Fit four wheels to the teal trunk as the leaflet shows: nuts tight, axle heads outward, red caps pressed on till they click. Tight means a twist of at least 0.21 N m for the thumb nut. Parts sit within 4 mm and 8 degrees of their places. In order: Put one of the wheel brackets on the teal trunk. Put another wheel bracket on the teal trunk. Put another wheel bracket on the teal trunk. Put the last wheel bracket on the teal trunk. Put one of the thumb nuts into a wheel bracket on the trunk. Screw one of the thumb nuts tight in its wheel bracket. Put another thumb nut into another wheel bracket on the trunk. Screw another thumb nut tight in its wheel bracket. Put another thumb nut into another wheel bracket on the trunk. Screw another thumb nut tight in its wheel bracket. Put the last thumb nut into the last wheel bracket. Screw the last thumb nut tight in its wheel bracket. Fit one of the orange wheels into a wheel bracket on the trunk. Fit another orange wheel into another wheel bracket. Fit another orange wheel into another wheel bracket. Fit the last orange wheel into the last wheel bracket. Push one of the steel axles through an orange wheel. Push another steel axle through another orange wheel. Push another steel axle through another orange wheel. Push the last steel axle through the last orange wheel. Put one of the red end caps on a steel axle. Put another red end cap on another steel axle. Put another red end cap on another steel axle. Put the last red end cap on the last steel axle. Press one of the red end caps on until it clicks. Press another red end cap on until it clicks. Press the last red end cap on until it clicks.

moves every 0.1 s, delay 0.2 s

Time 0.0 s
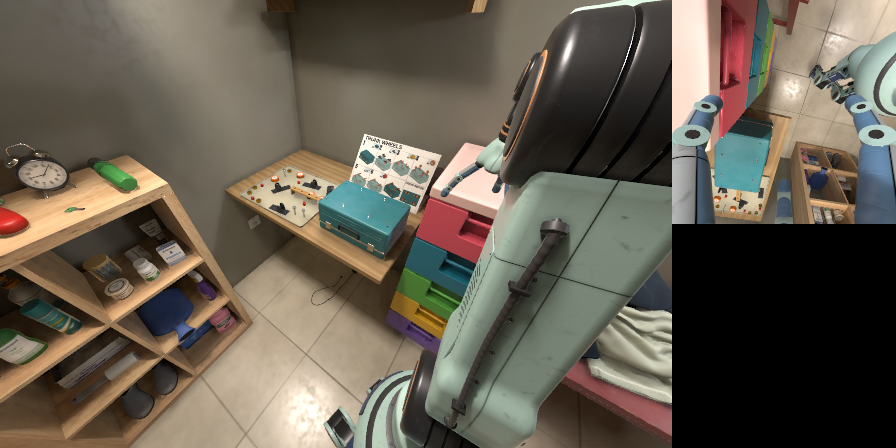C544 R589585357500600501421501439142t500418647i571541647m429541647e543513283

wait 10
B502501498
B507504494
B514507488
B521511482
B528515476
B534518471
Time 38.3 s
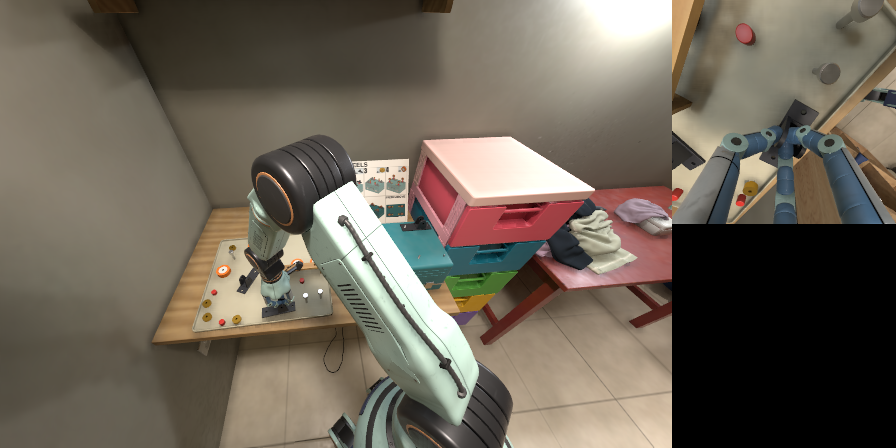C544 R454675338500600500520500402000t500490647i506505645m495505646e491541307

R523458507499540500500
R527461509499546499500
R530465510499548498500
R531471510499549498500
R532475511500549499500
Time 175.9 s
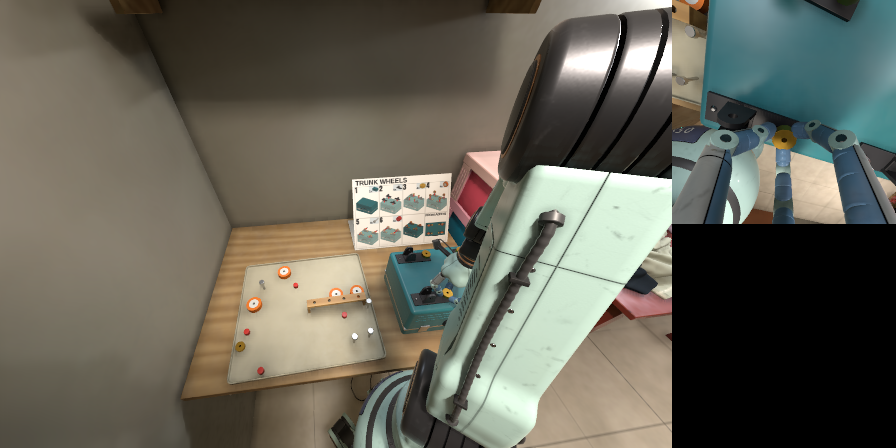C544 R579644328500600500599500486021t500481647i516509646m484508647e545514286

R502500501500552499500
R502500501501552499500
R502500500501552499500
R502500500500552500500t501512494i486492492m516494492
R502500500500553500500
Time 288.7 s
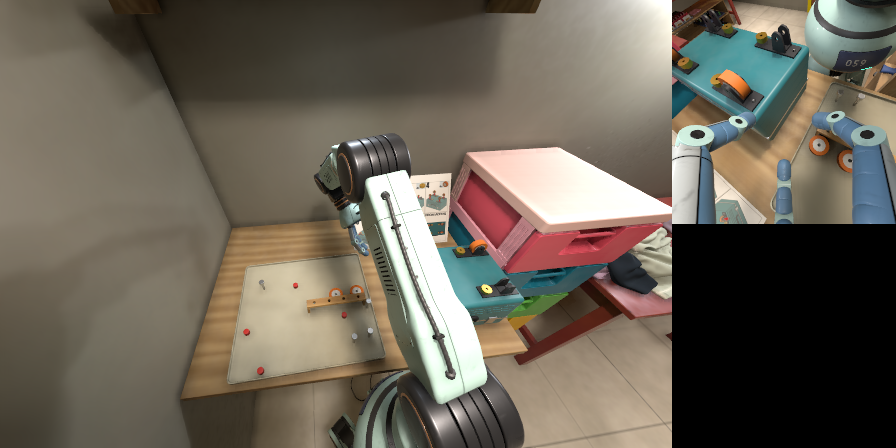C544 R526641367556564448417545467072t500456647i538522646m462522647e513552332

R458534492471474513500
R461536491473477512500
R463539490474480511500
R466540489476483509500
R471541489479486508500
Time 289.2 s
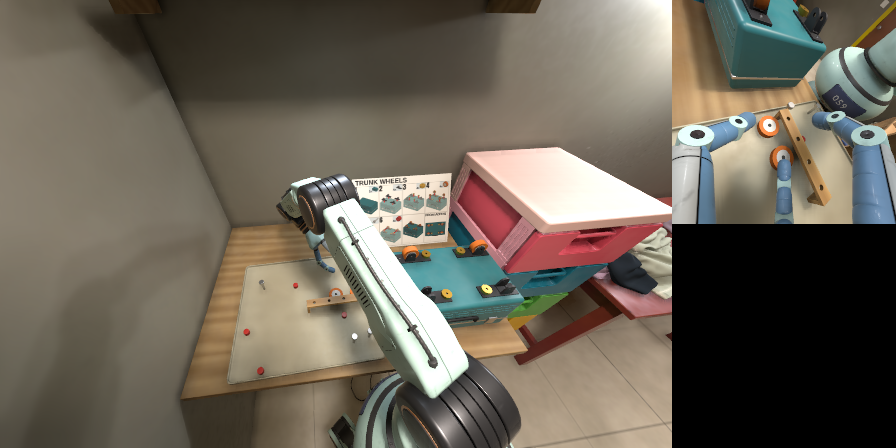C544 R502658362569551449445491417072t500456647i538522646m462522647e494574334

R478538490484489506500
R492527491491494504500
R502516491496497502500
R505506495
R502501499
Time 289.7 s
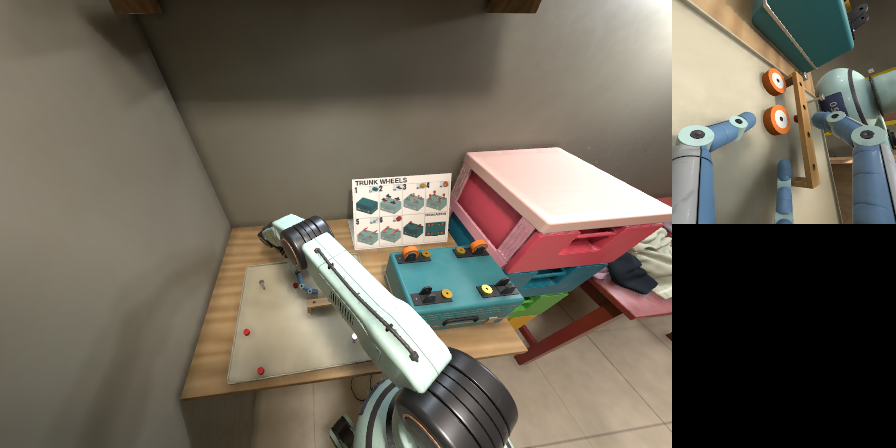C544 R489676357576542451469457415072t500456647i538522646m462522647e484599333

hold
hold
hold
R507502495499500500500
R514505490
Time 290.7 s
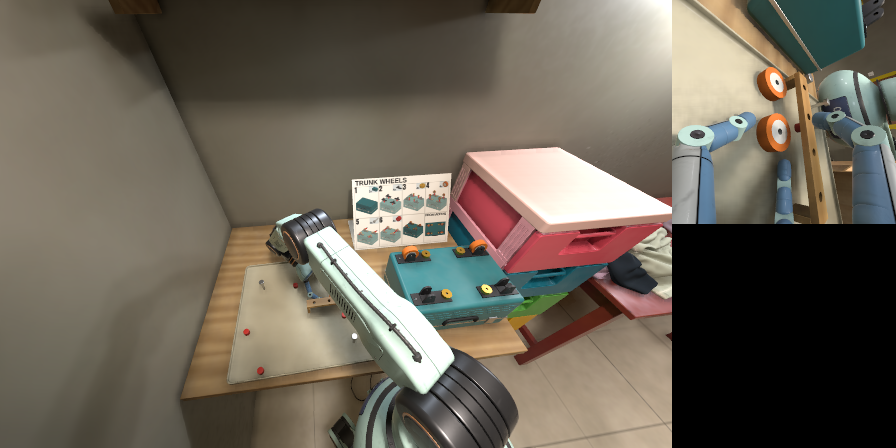C544 R496681351576542450470455416072t500456647i538522646m462522647e485594333

hold
hold
Rt500506500i495497500m505497499
Rt500512500i490494500m511494500
Ri490494500m510494500
Rt500503499i496498499m504497499
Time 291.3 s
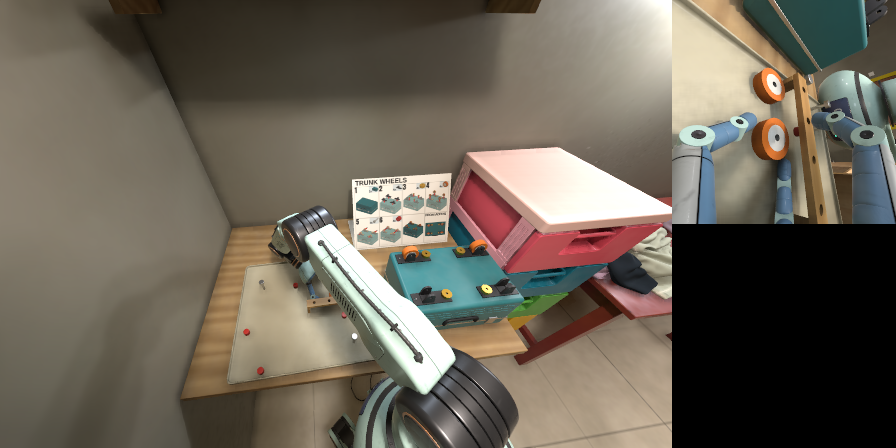C544 R499681349576542451470455416071t500457647i538522646m462522647e486592333

Rt500501500i497498500m500499500
Rt500504499i498499499m504497498
Rt500507499i495497499m507496499
R496500503
R490499507
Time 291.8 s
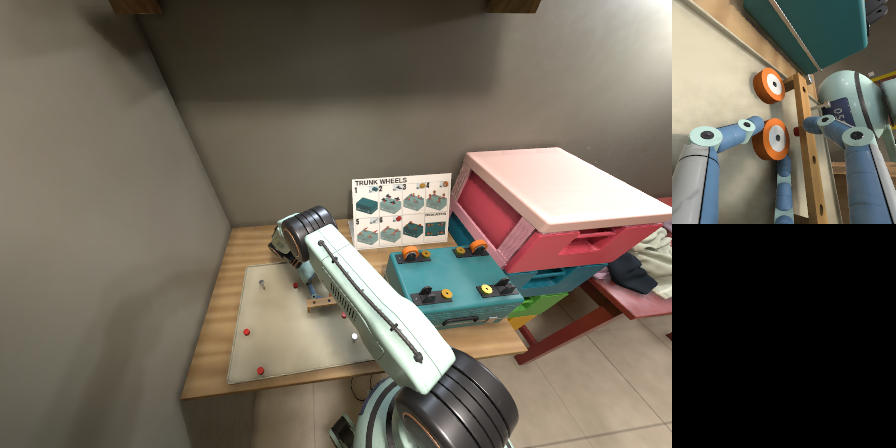C544 R498682349576542451470455416052t500466647i529516646m469518647e486592333

R487499508m505494499
R487499508m504494498
R488500508
R488499509
R489499508
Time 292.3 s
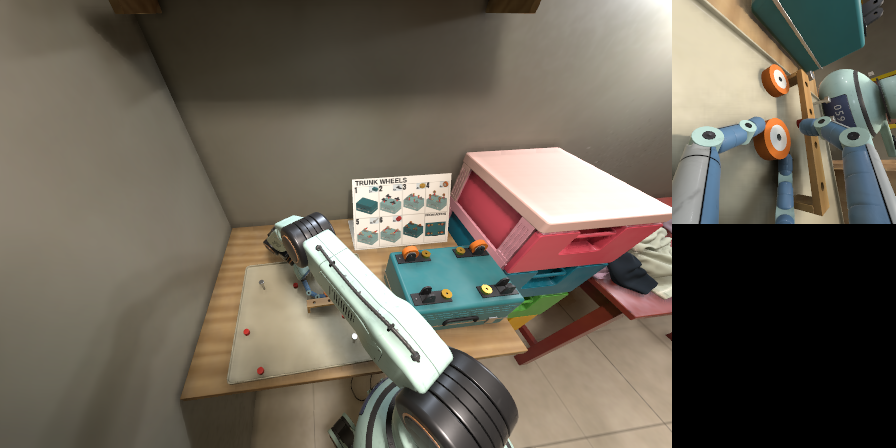C544 R493681353576542451470455416047t500467646i525514645m472518647e485596333

R490499506
R495500503
hold
hold
Rt500506498i498499499m505492498
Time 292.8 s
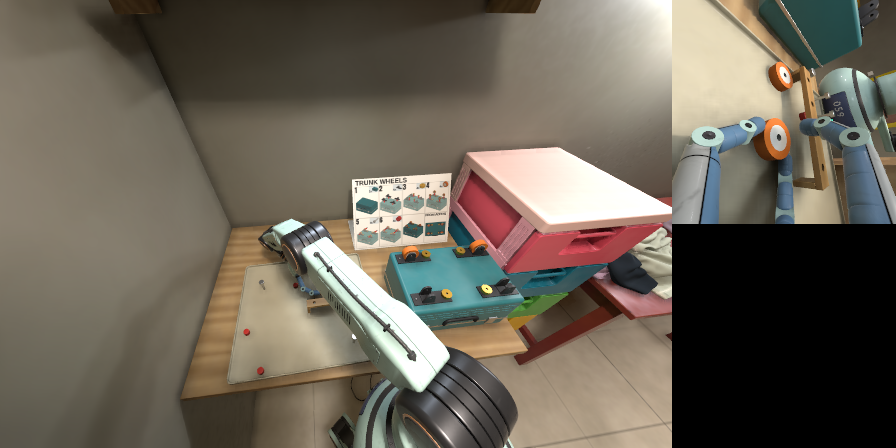C544 R488681356576542450470455416047t500467646i525514645m471518646e484603333

Rt500509497i493496498m510490496
R500499500t500511496i492495497m512488495
R500490500t500512497i492495498m514488495
R500479500501501500500
R505468498507504499500m512487495
R511460496514509496500
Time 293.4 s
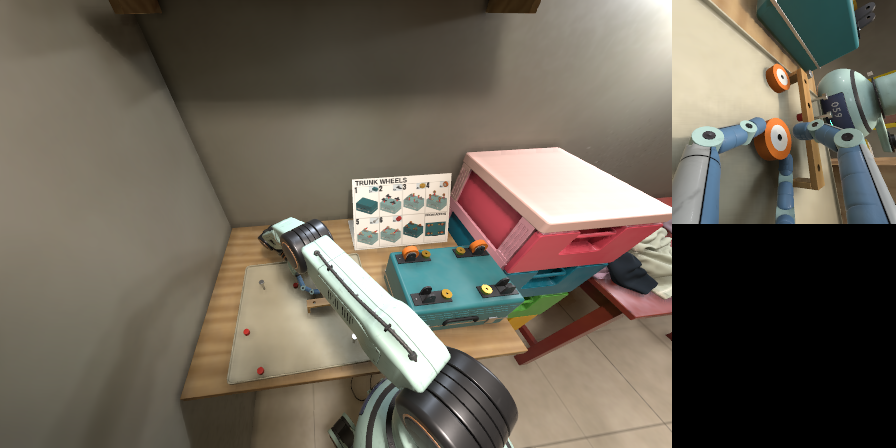C544 R488678356576542450470455416040t500468646i517509642m473519646e484601332

R519455494521514493500t500512496m510485495
R525454492526518492500
R530456490530522490500
R533458489532526488500
R535463488532529488500m509484495
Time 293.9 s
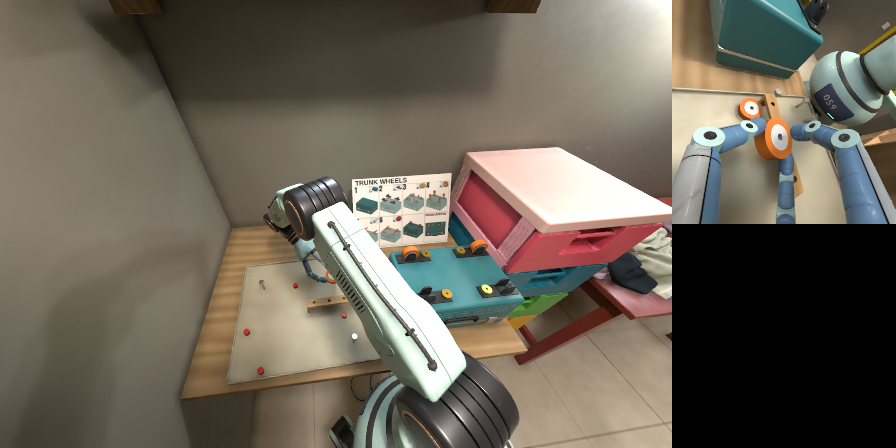C544 R497656353569553450447490416038t500469646i515508642m474519646e491571330

R536469488531530487500
R536473488530532487500
R535476488529534487500
R535479488527535486500
R534481489525535486500
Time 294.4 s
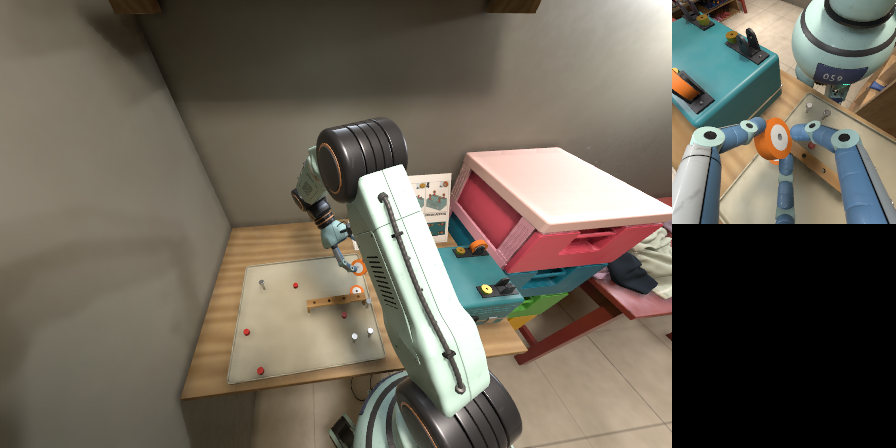C544 R515640347556567451417540461038t500468646i515508642m473519646e509540320

R534483489524537487500
R534485489522538487500
R532487489520539487500
R531489489519540486500m509484495
R531490489517541486500
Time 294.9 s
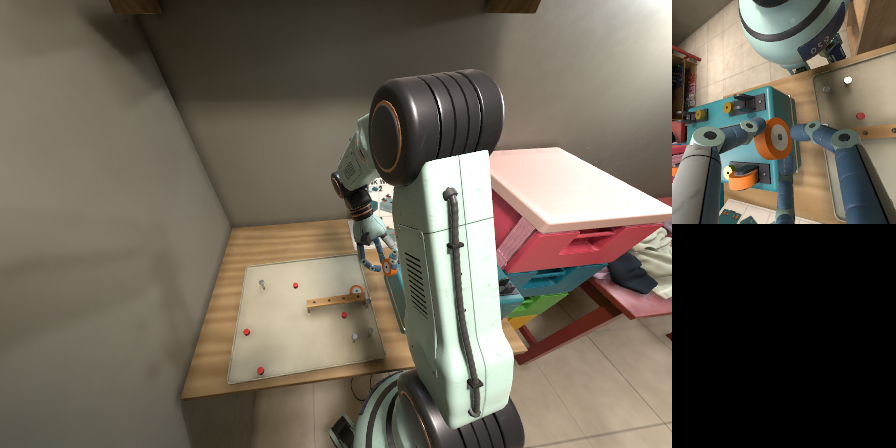C544 R535630340538580453437559550038t500468646i515508642m473519646e524525306

R530492490516541487500
R529494491514541487500
R529495491512542487500
R528497490510543487500
R526499491509542487500
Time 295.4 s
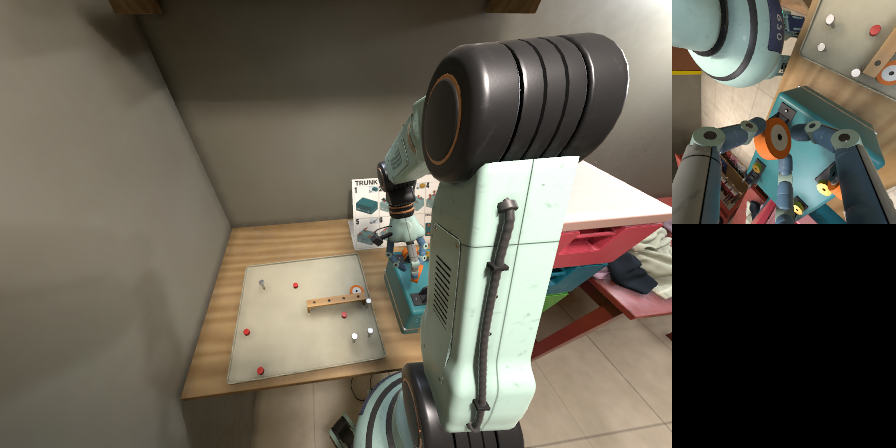C544 R552625335521587455511543589038t500468646i515508642m473518646e534518296

R523501492507541488500
R519504494506536490500
R512510496503523493500
R505513498501509497500m509484495
R501509500
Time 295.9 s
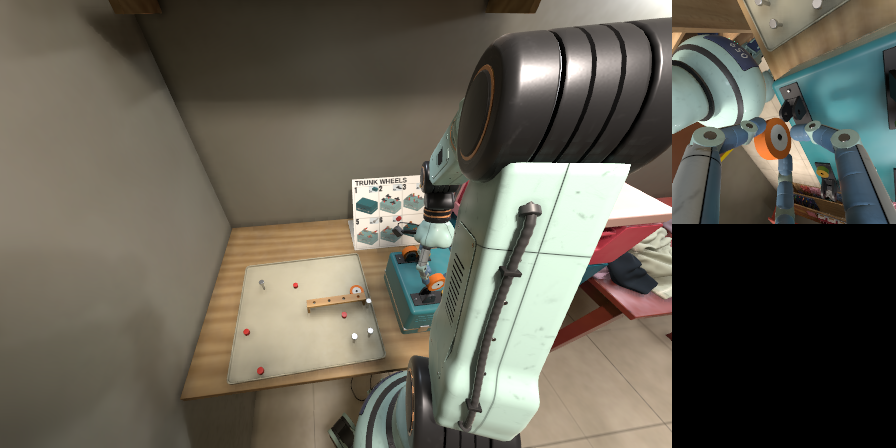C544 R564626331506590458577522560038t500468646i515508642m472518646e540516292

R499503500500500500500
R499500500
hold
hold
R500500500501500500500
R499500502503501500500
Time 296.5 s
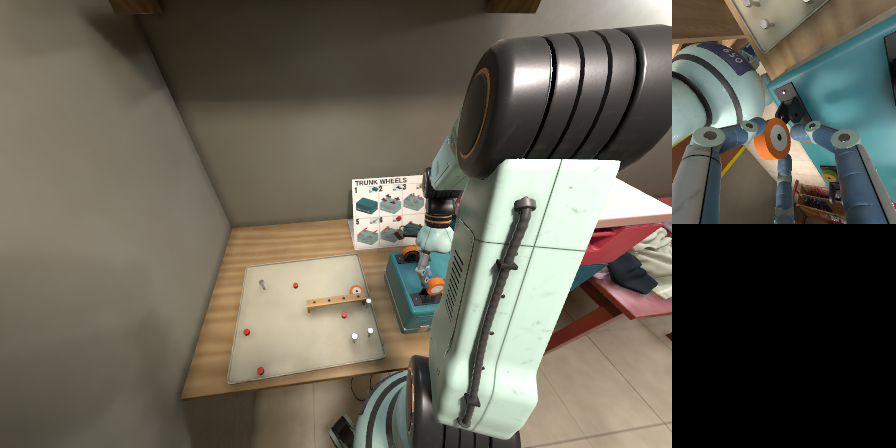C544 R564630330506590458580521556039t500468646i515508642m472518647e541517294

R497500503504501500500
R498502502
R499505500501500500500
R500506500
R500506500
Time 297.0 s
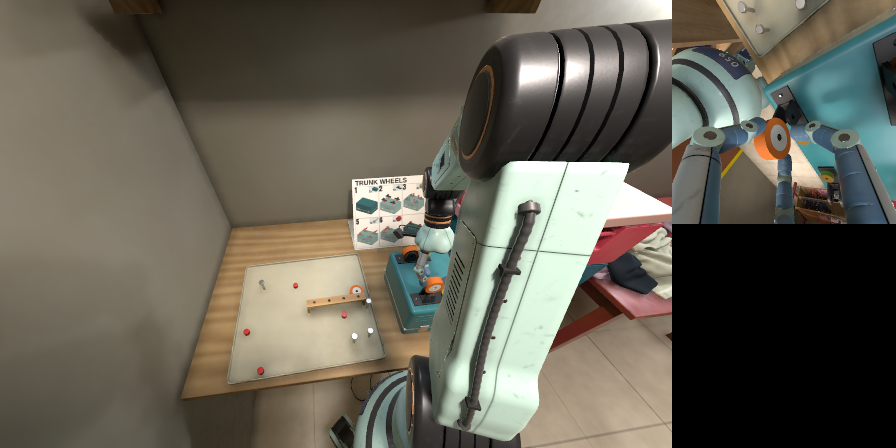C544 R564630331505592461580519556039t500468646i515508642m472518647e541516293

hold
hold
hold
R500507500
R500513500
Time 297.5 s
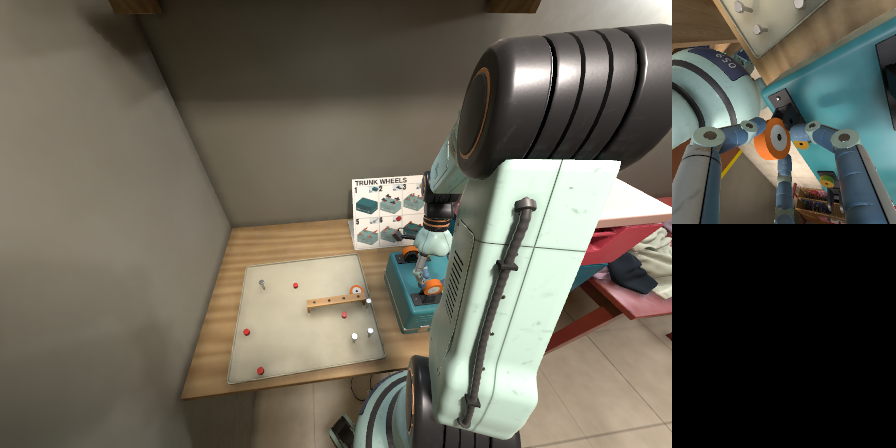C544 R564632331505592462580519556039t500468646i515508642m472518647e541516294

R500514500
R500513500
R500510500
R500507500
R500504500
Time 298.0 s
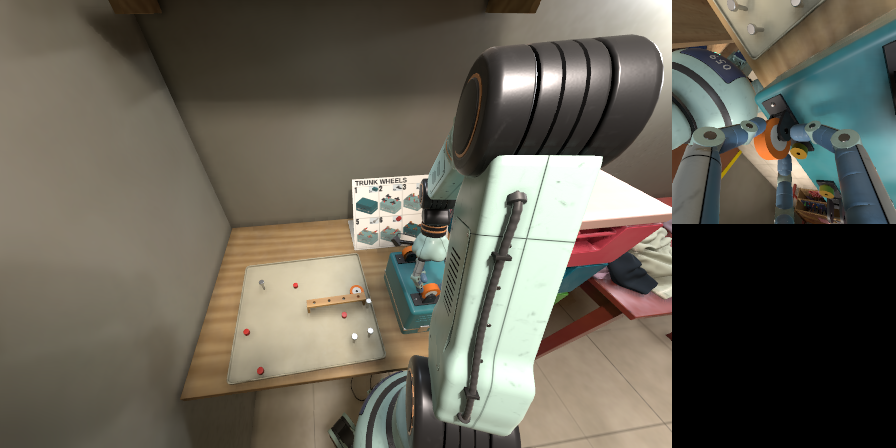C544 R564637331505592461580519556039t500468646i515508642m472518647e542518298

hold
hold
Rt500509497m508488496
R500499500t500503499m503496499
R500498500t500499500i501501500m499500500
R500497500t500497500i503502500m497501500
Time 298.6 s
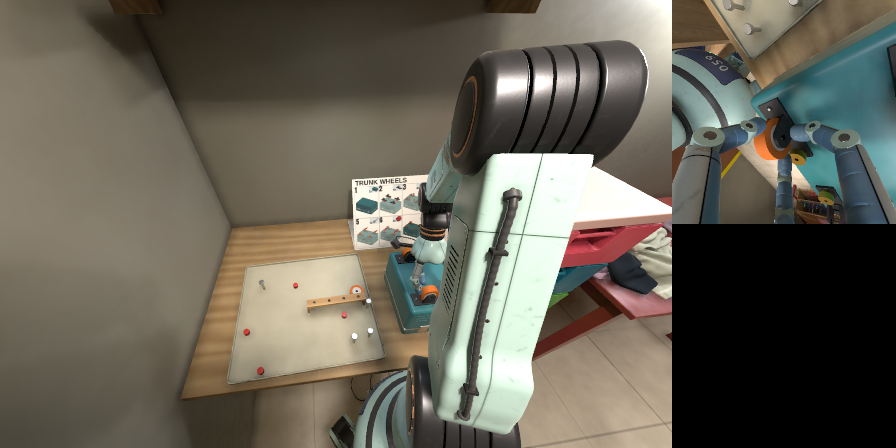C544 R564640331505592462580519556039t500468646i515508642m471518647e542519299

R500489500t500495500i505503501m496502500
R500480500t500487500i518510503m489506500
R498477500499496501500t500490500i519511504m492504500
R496479502498488503500t500494500i516510503m495502500
R490487506496475506500i509506502
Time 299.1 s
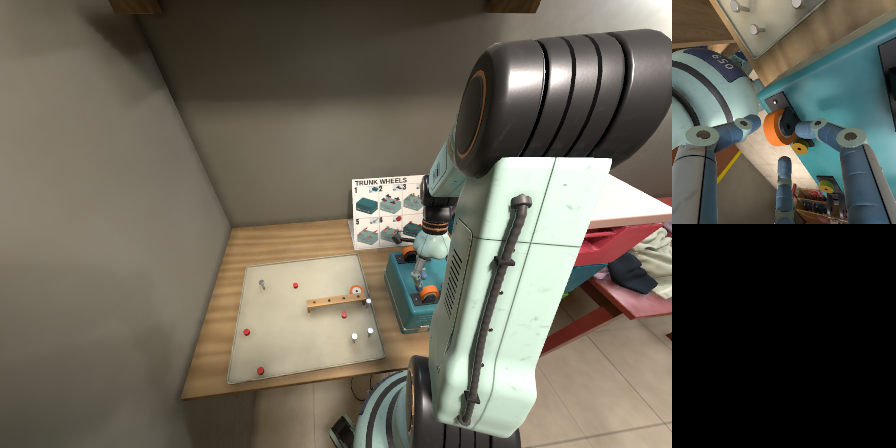C544 R563634331505592462580519557058t500459647i524514644m464522647e541517296

R483496509494463508500
R479502512491457510500i503501500
R477505512489456511500
R476507512488456512500
R476509512487457512500
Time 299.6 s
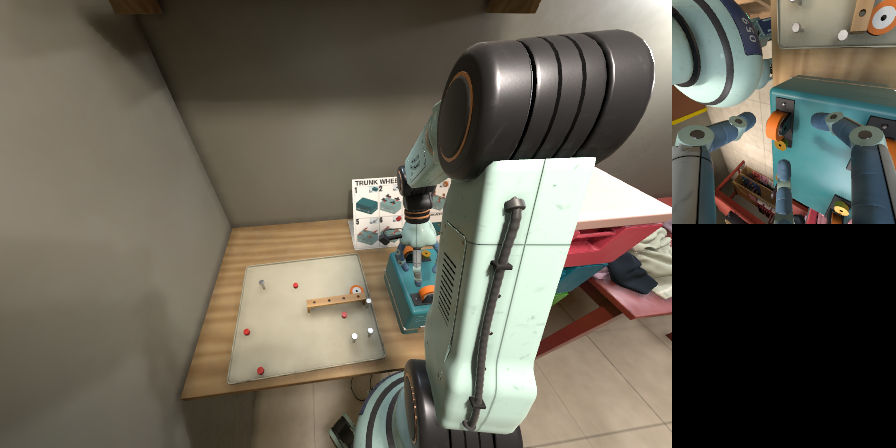C544 R557629335516590459538533586072t500456647i537522647m461522647e537517295

R475510513485458512500
R474511513483458512500
R473513514482459513500
R473514514480460513500
R473515513479462512500
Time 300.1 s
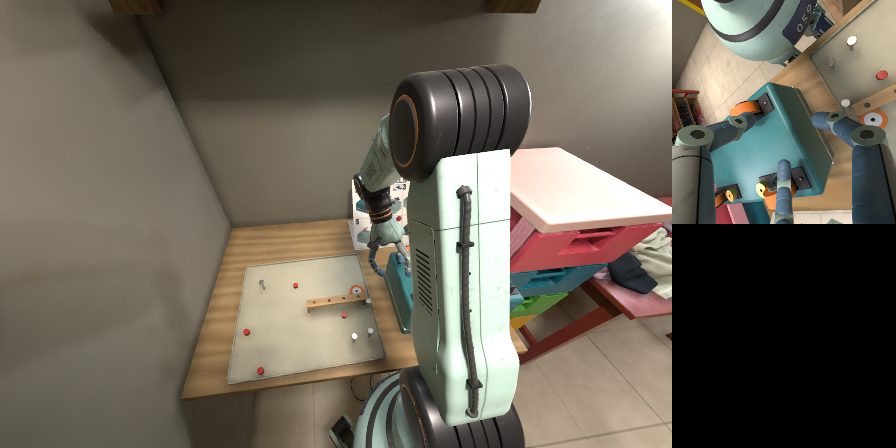C544 R542635342535582455450557565072t500456647i538522646m461522647e529524306

R473517514477462512500
R472519514475463513500
R472521514474464513500
R472523514472465513500
R472525514470467512500
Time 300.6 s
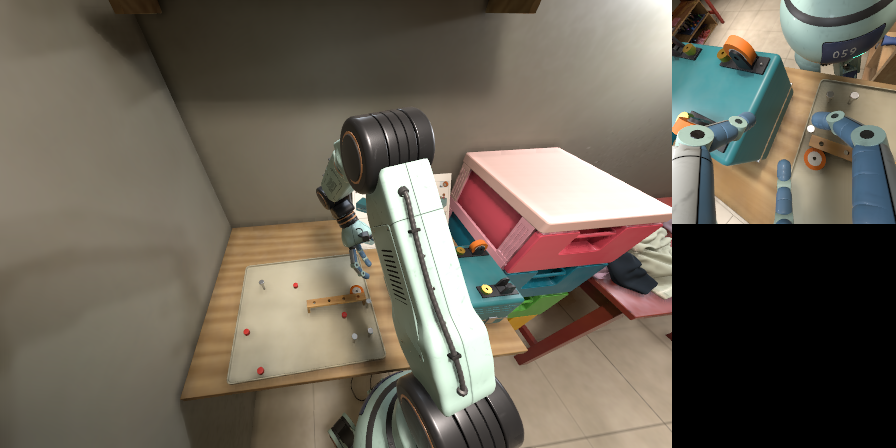C544 R527644350551571452416552487072t500456647i538522646m461522647e517537320

R473528513469469512500
R474531513468470513500
R476535512467472513500
R478541510466473512500
R484544506468477511500
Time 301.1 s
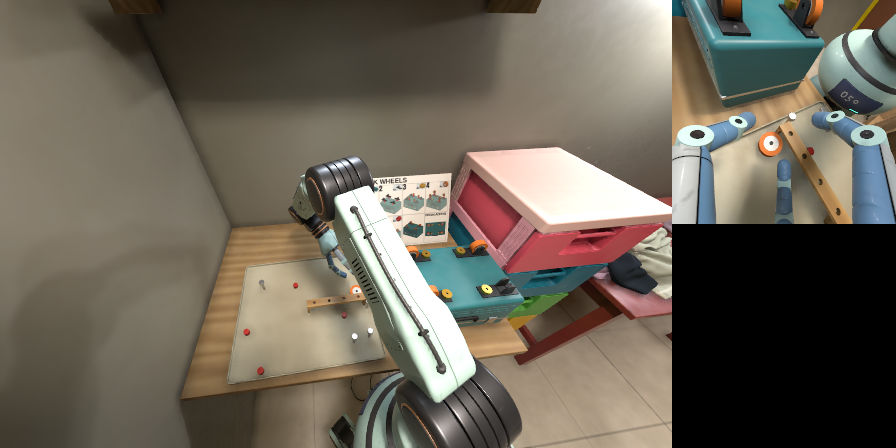C544 R512658357567555450439504421072t500456647i538522646m461522647e501561332

R491543503472482509500
R501531498483489505500
R508517494493495503500
R507506496
R503501499
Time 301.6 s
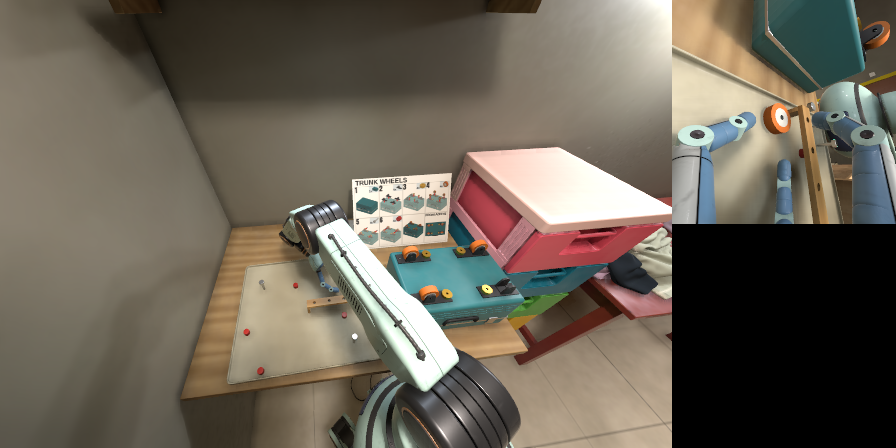C544 R508678359576542451470456416072t500456647i538522646m461522647e492590337

hold
hold
hold
R507503495
R514505490
R515505490499500500500
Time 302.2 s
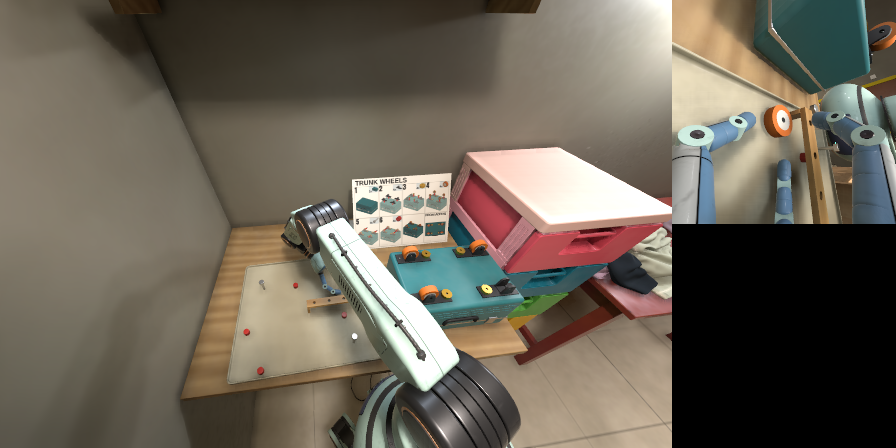C544 R509679358576542451471455416072t500456647i538522646m461522647e492590338

R513504491
R511503493
R510502494
R506502496
R502501498
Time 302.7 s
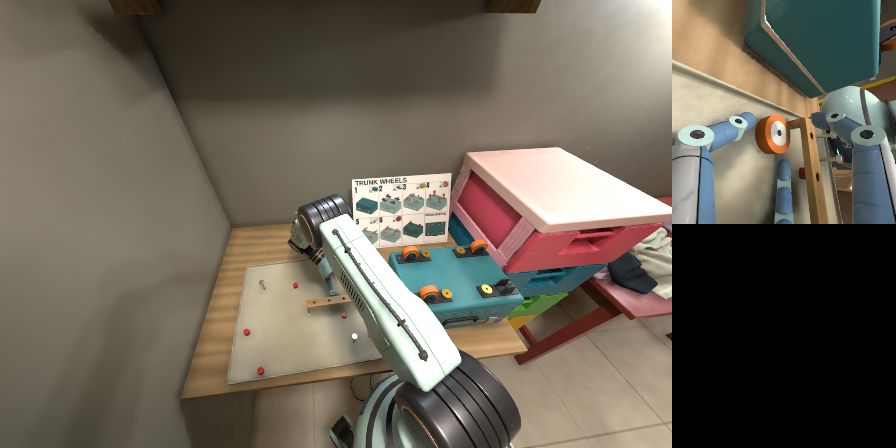C544 R516681353576542451471454416072t500456647i538522646m461522647e494587338

hold
hold
Rt500512500i490494500m510494499
hold
Rt500505500i496498500m504497500
Rt500504499i494497499m506496499
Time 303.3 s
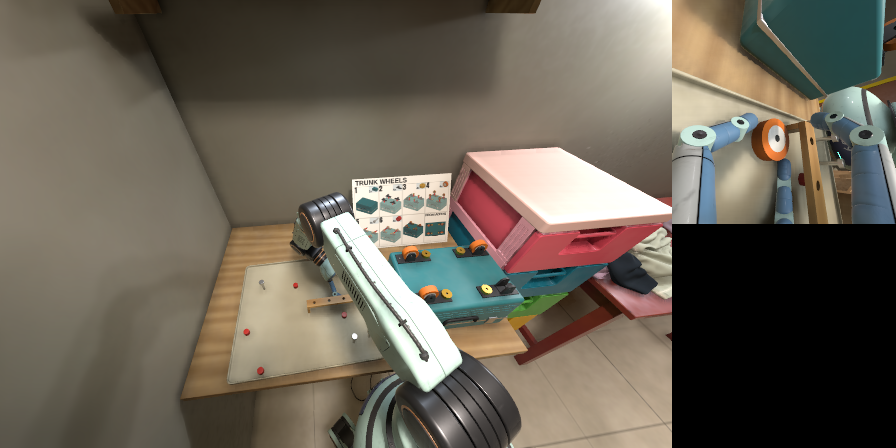C544 R518682352576542451471455416063t500462647i535519647m465520647e495586338

Ri495498499m506496499
Rt500505499i494497499
R497500502t500505499i496498499m506496499
R492500505t500506499i497498499
R489499507m505495499
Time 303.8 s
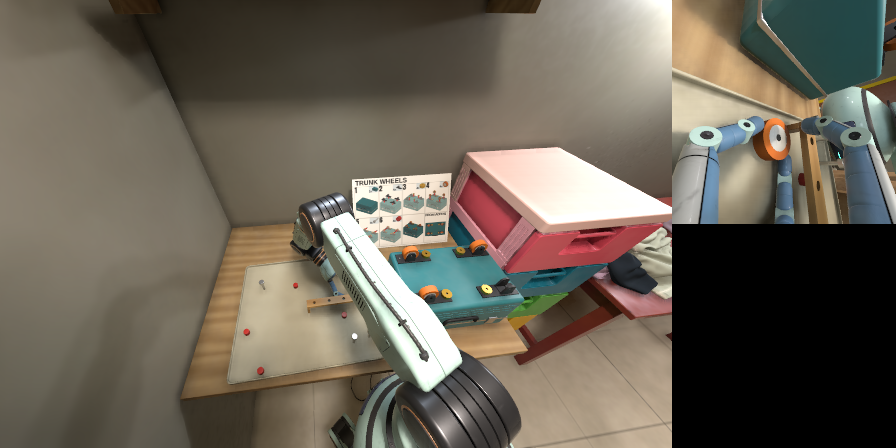C544 R518682352576542451471454416050t500466646i527515646m471518646e495586338

R488499508m504494498
R487499509
R487499509
R488499508
R490500506
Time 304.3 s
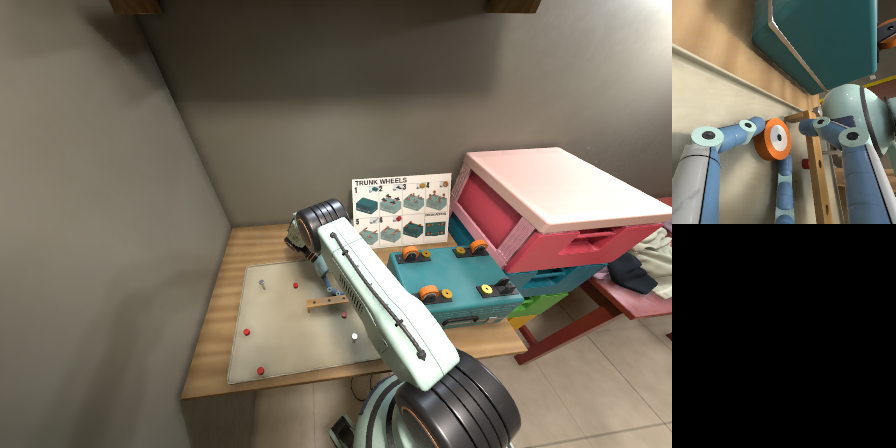C544 R511681357576542451471454416047t500467646i524514645m471518646e493590338

R493500504
hold
hold
R500500500
hold
Rt500508498i496498499m508491497
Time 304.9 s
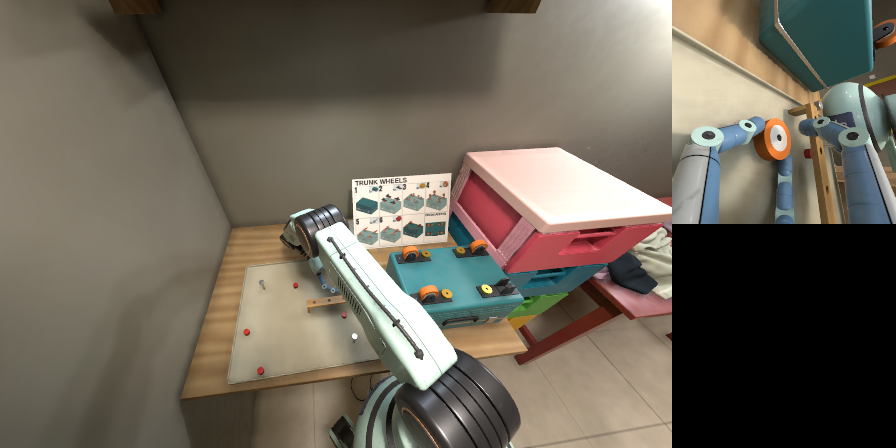C544 R507681359576542451471454416047t500467646i524514645m471518646e492594338

Rt500511496i492495497m512488495
R500495500i492495497m513488495
R500485500t500512497i493496498m513487495
R505474500502501499500
R513467498505503498500t500512497
R521461496509505497500
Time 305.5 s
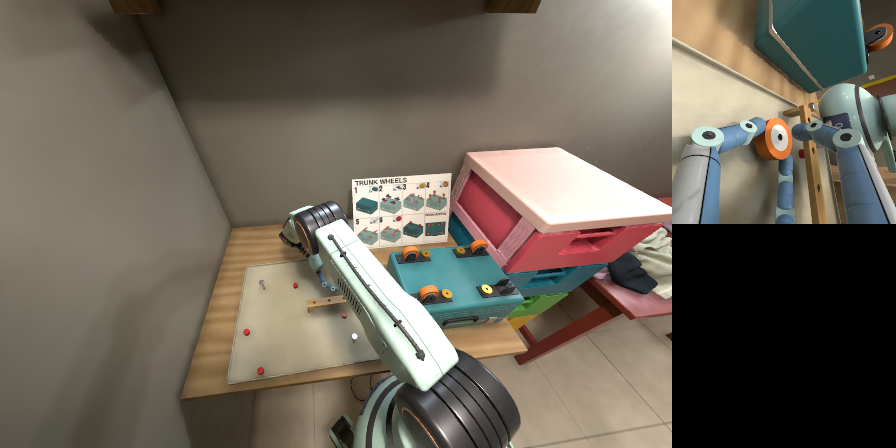C544 R507677359576542451471455416039t500468646i516509642m473518646e492591337

R525458495512507497500
R529457495514510496500m511485495
R532458494516511494500
R533461494518513493500
R535461494520515493500
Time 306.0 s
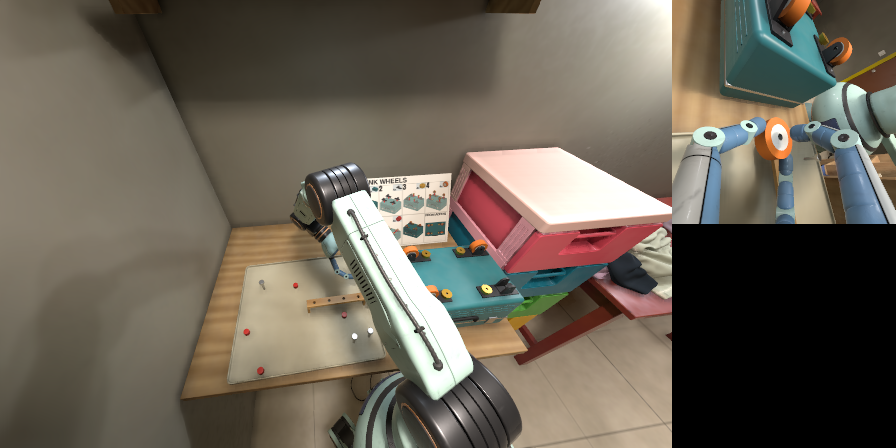C544 R519657357573548451459473413038t500468647i514508642m473518646e501565334

R538463493522517492500
R540467492523520491500
R543469492525523489500m510484495
R545471492526526488500
R545474492527528488500
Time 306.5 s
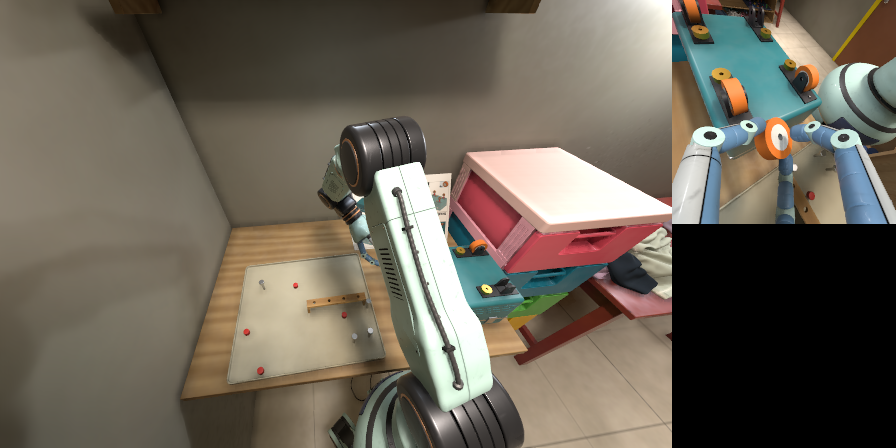C544 R539637353565558451433513427038t500468647i514508642m473518646e516541324

R546477492528531487500
R546481492527533486500
R545485492526534486500
R544488492525536486500
R542490492523537486500
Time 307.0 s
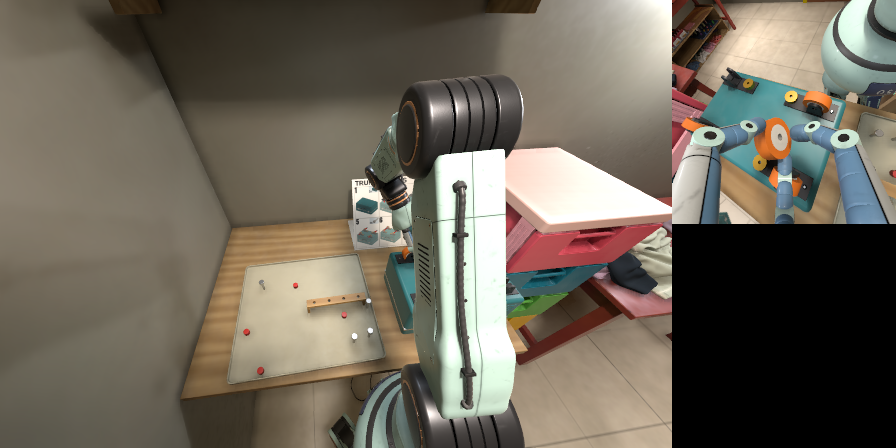C544 R564624349551570451416554490038t500468647i514508642m472518647e532526311

R541492492521537486500
R540495493520537486500
R540497493519539487500
R539499493517540487500
R538501493515540487500
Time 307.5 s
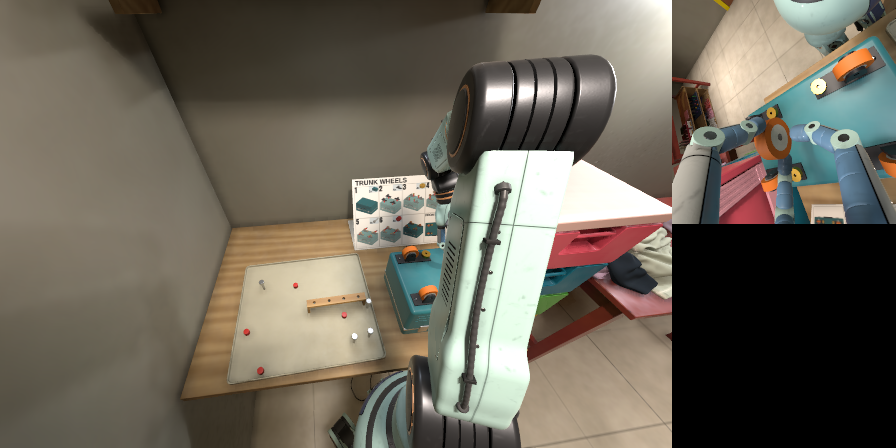C544 R589619344534581453460558571038t500468647i514508642m472518647e544522304

R538503493514541487500
R537505492512541488500
R537507493510542489500
R535510494509541489500
R532513494507539490500
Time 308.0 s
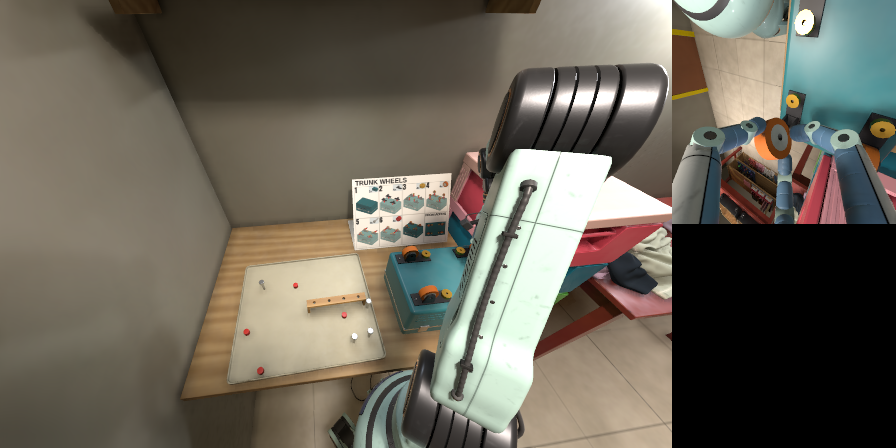C544 R610621340517588456538536585038t500468647i514508642m472518647e556523305

R523515495504529493500
R512516498502515496500m510484495
R503513500501505498500
hold
hold
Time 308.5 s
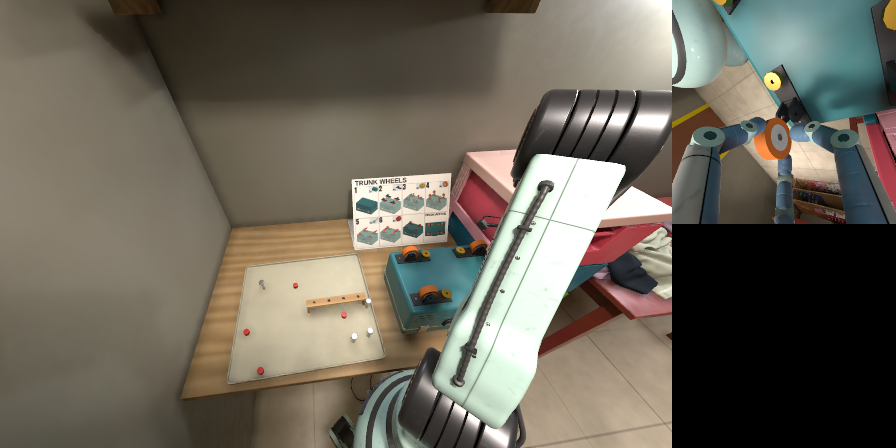C544 R622629338505591458580521556038t500468647i514508642m472517647e568528308

hold
hold
R500500500
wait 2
R500500500501500500500
R500500500503499500500
R500501500503499500500
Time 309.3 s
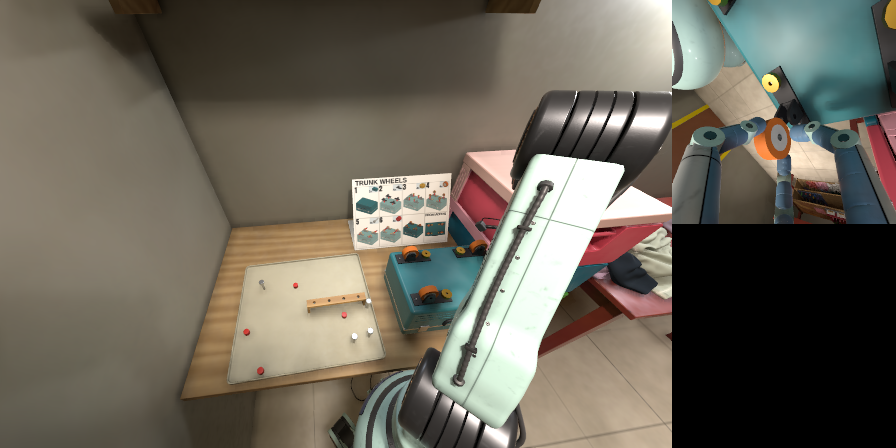C544 R622629338505591458580521556038t500468647i514508642m471517647e568529309

R499504500
R500506500
R500506500
R500504500
hold
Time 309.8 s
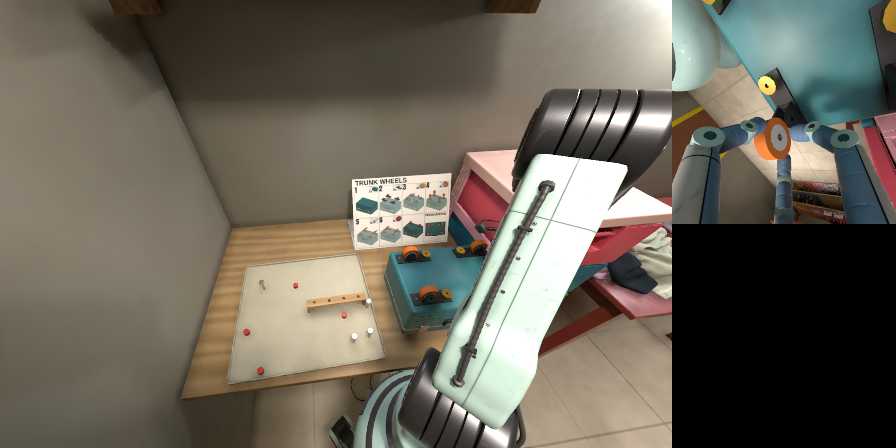C544 R622631338506592461580519557038t500468647i514508642m471517647e568528308

hold
hold
R500507500501500501500
R500513500
R500514500
R500513500500501500500
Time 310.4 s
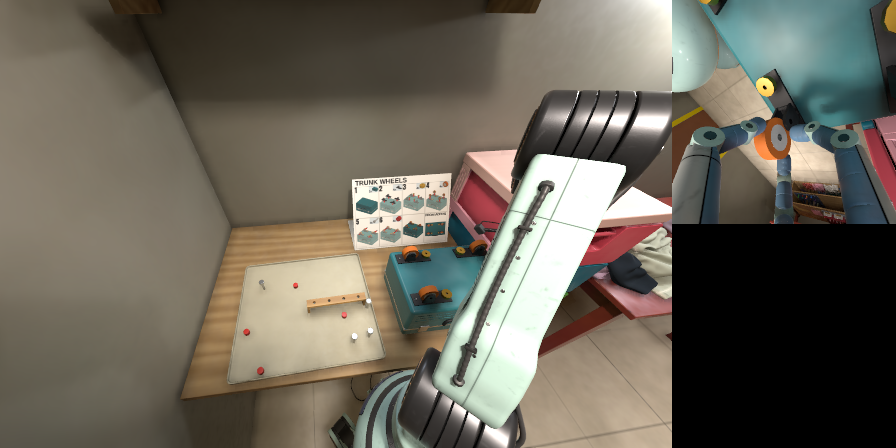C544 R622632338505592461580519557038t500468647i514508642m471517647e569529309

R500511500
R500507500500500500500
R500504500
hold
hold
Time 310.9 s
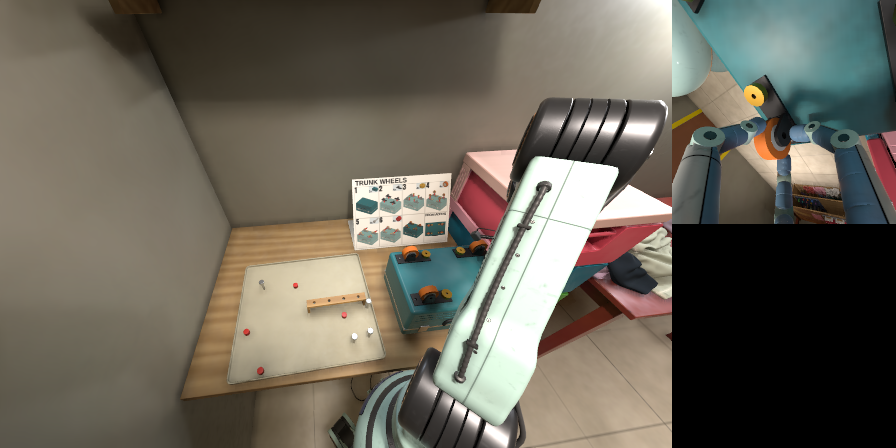C544 R622640338504592462580520556038t500468647i514508642m471517647e571531311

hold
R500499500t500506498m506493498
Rt500501500m501500500
R500498500t500498500i502501500m498501500
R500497500t500496500i504502501m496501500
R500491500t500489500i515509503m490504500
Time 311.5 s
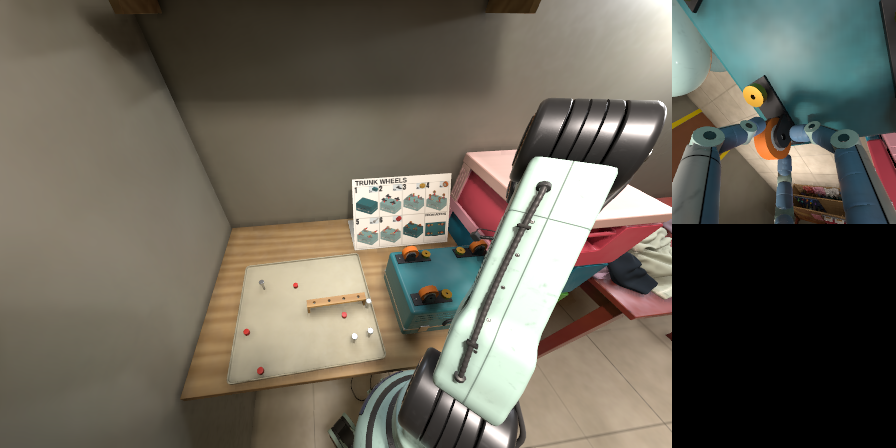C544 R622640338504592462580520557039t500468647i514508642m471518647e571531311

R500484500t500491500i518510504m493504500
R500478500i516510503m496502499
R500477500t500499500i510506502
R500486500i506503501
R500496500
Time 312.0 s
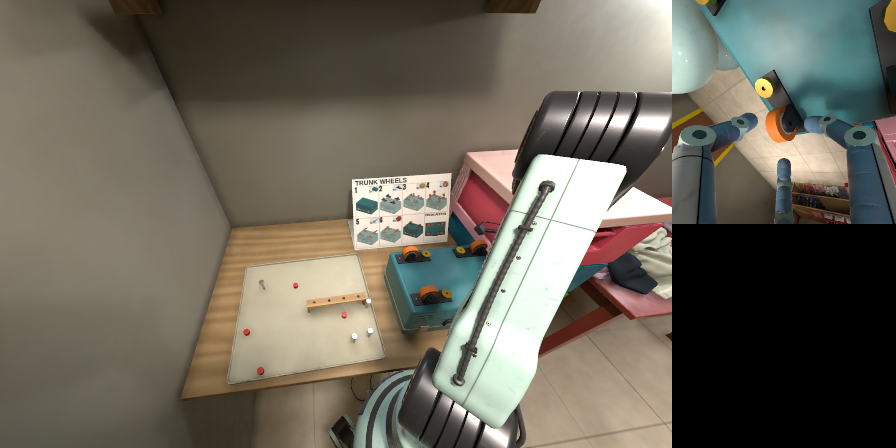C544 R622632338505592462580519557065t500458647i532518646m463521647e569529309

R500500500i502501500
hold
hold
R494492501t500512500i490494500m510494500
R486485501500498501500
R473482501500496502500t500512500i490494500m510494500
